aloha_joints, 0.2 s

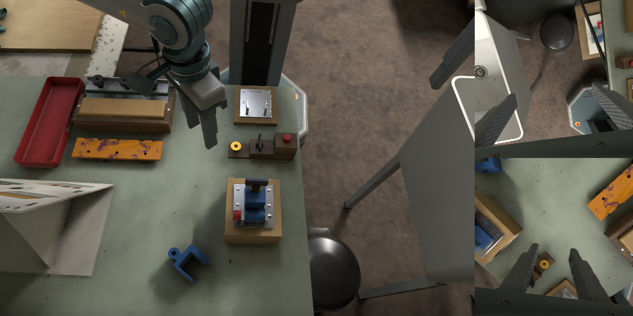R joints 108 30 -101 102 104 -82 117, 601 -109 927, 4 6 -100, -74 -67 -7, 52. L joints 134 48 -114 94 -61 98 -138, 572 336 1096, 0 0 -100, 0 -100 0, 128. Torso joints 573. Base. Camera 938 -27 1451, -48 -1 -88, -9 100 4
[2.332, 0.836, -1.984, 1.643, -1.072, 1.714, -2.402, 1.00, 1.891, 0.529, -1.757, 1.775, 1.818, -1.428, 2.048, 0.41, 0.573, 0.000, 0.000, 0.000]

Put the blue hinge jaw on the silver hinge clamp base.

[2.332, 0.836, -1.984, 1.642, -1.072, 1.714, -2.403, 1.00, 1.874, 0.477, -1.757, 1.650, 1.805, -1.457, 1.933, 0.53, 0.573, 0.000, 0.000, 0.000]
